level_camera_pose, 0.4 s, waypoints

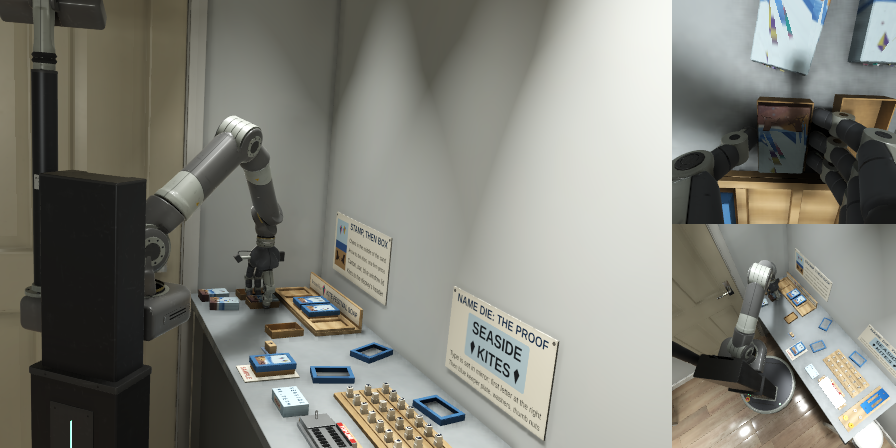R -193 630 2005, -1 100 3, -40 -3 92, 61, tips 0 -44 176, 30 41 178, 0 40 178, -30 40 178. Base. Camera 658, 1 18 98, 100 -7 0
R452658751499600503460497592061t500500500i500500500m500500500r500500500 B500500500

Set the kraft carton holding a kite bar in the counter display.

R452655751499600502460497592044t500508499i500496499m500495499r500495499
